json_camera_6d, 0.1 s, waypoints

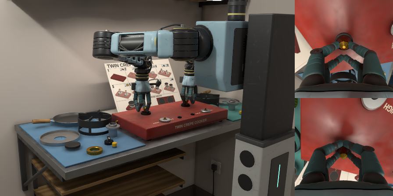R 209 17 1572, -1 97 24, -48 20 -85, 0, tips 19 -7 128, 19 4 126, -19 14 131, -19 -16 131. L -24 50 1429, -1 97 23, 34 22 -91, 13, tips 18 15 130, 19 -15 130, -19 -5 127, -19 5 127. Base. Camera 464, 1 -97 -23
{"right": {"position": [0.209, 0.017, 1.572], "rotation": [0.877, 0.119, -0.465, -0.480, 0.203, -0.854], "gripper": 0.000, "thumb": [0.019, -0.007, 0.128], "index": [0.019, 0.004, 0.126], "middle": [-0.019, 0.014, 0.131], "ring": [-0.019, -0.016, 0.131]}, "left": {"position": [-0.024, 0.050, 1.429], "rotation": [0.939, -0.073, 0.335, 0.343, 0.219, -0.914], "gripper": 0.013, "thumb": [0.018, 0.015, 0.130], "index": [0.019, -0.015, 0.130], "middle": [-0.019, -0.005, 0.127], "ring": [-0.019, 0.005, 0.127]}, "base": [0.000, 0.000, 0.000]}

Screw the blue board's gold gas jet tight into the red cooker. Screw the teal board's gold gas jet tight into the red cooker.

{"right": {"position": [0.203, 0.019, 1.564], "rotation": [0.491, 0.204, -0.847, -0.871, 0.104, -0.480], "gripper": 0.000, "thumb": [0.019, -0.009, 0.128], "index": [0.019, 0.005, 0.127], "middle": [-0.019, 0.003, 0.126], "ring": [-0.019, -0.003, 0.126]}, "left": {"position": [-0.024, 0.047, 1.438], "rotation": [0.983, 0.047, -0.179, -0.185, 0.222, -0.957], "gripper": 0.000, "thumb": [0.018, 0.005, 0.127], "index": [0.019, 0.002, 0.123], "middle": [-0.019, 0.005, 0.122], "ring": [-0.019, -0.005, 0.122]}, "base": [0.000, 0.000, 0.000]}
